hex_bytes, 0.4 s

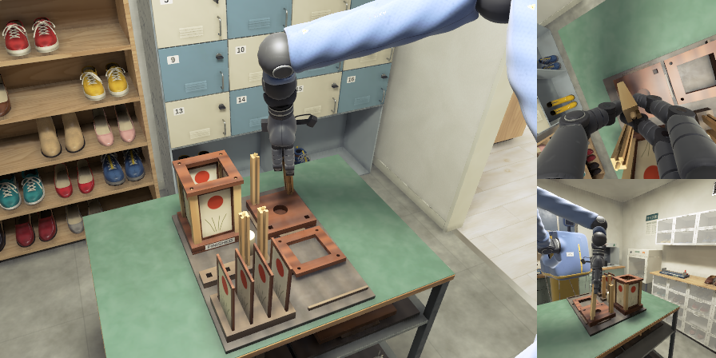R 54 702 988, 8 98 20, -1 20 -98, 2, tips 0 -15 176, 15 18 178, -15 0 173. Base. Camera 880, 1 61 79, 100 -2 0

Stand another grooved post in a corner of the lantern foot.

87364485855874B7EEFFF800800800800800800800800800800800800
